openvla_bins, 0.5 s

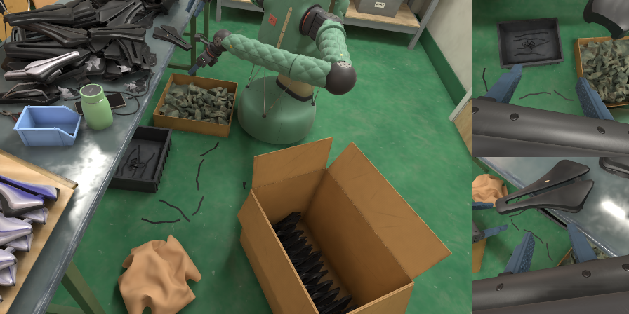R -203 -677 1505, -51 81 28, -68 -58 45, 50. L -184 -408 1484, -64 37 68, 38 -61 69, 80. Camera 1506, 9 -67 -73

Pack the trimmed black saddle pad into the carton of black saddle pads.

128 128 128 128 128 128 115 128 58 91 133 162 164 184
